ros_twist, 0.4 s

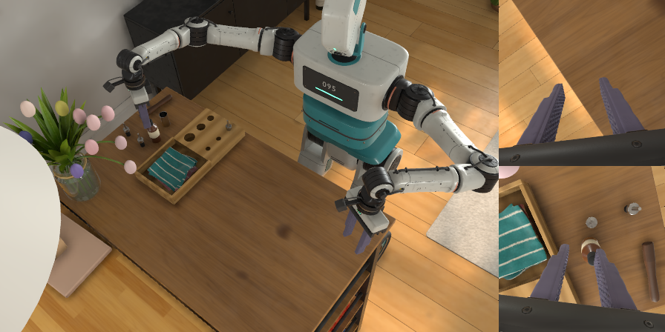R 512 -504 1075, 6 -3 -100, -49 -87 -1, 37. L 480 312 1062, 16 -8 -98, -43 -90 0, 51. Base. Camera 1119 608 2344, -42 -44 -80, -63 77 -9

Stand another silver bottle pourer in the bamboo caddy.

right_twist: {linear: {x: 0.059, y: -0.059, z: -0.033}, angular: {x: -0.01, y: 0.00, z: -0.02}}
right_gripper: {position: 0.037}
left_twist: {linear: {x: 0.000, y: 0.000, z: 0.000}, angular: {x: 0.00, y: 0.00, z: 0.00}}
left_gripper: {position: 0.051}
cmd_vel: {linear: {x: 0.000, y: 0.000}, angular: {z: 0.000}}
